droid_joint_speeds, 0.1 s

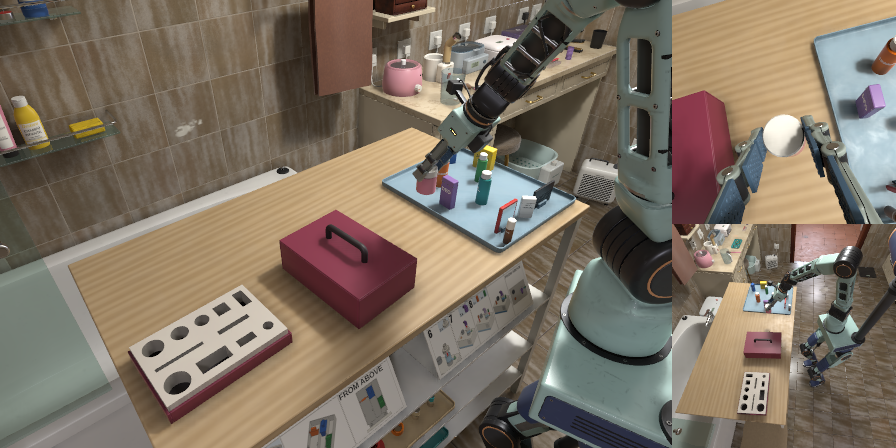R joints -36 14 -79 132 -116 -28 -76, 432 -239 201, 51 -16 -85, -30 -95 0, 43. Torso joints 383. Base. Camera 126 610 706, 44 -67 -60, -85 -53 -3

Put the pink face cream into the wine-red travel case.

[-1.26, -0.11, -0.59, 0.16, -0.26, 0.28, 0.56, 0.75, 0.000, 0.000, 0.000, 0.00]
